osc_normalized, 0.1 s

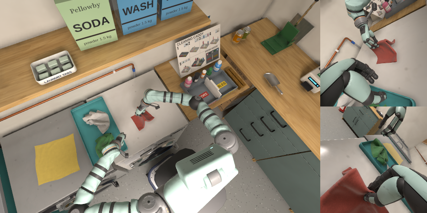R 528 -21 82, 0 2 -100, 0 100 2, 0, tips 12 28 105, 18 41 105, 4 40 106. L 430 175 142, 0 0 -100, -69 72 0, 30, tips 13 -18 105, 18 -61 105, 3 -61 105. Base. Camera 143 163 1234, 28 -27 -92, -60 -80 4

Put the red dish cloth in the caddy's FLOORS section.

[-0.001, 0.005, 0.057, 0.000, 0.000, 0.000, 1.00, 0.000, 0.000, 0.000, 0.000, 0.000, 0.000, 0.000, 0.000, 0.000, 0.000, 0.000, 0.000, 0.000, 0.000, 0.000, 0.25, 0.000, 0.000, 0.000, 0.000, 0.000, 0.000, 0.000, 0.000, 0.000, 0.000, 0.000, 0.000]
